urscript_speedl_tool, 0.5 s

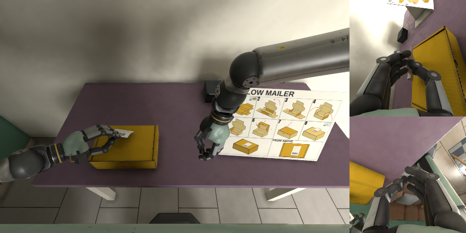R 103 505 238, -17 95 -24, 71 -5 -70, 0, tips 0 -8 145, 23 3 146, 0 6 147, -23 3 146. L -214 477 285, 78 30 55, 1 87 -50, 0, tips 0 7 145, 23 -2 146, 0 -7 147, -23 -5 146. Base. Head 0 52. Camera 657, 0 79 61, 100 0 0

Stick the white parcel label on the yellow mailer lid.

speedl(in_tool([-0.064, -0.194, 0.013, 0.23, 0.09, -0.62]), a=5) # right
rq_move(254) # right
set_thumb([0.000, 0.000, 0.000]) # right
set_index([0.000, 0.000, 0.000]) # right
set_middle([0.000, 0.000, 0.000]) # right
set_ring([0.000, 0.000, 0.000]) # right
speedl(in_tool([-0.022, 0.035, 0.021, -0.03, -0.05, -0.09]), a=5) # left
rq_move(255) # left
set_thumb([0.000, 0.000, 0.000]) # left
set_index([0.000, 0.000, 0.000]) # left
set_middle([0.000, 0.000, 0.000]) # left
set_ring([0.000, 0.000, 0.000]) # left
set_base([0.000, 0.000, 0.000])
set_head([0.00, 0.00])
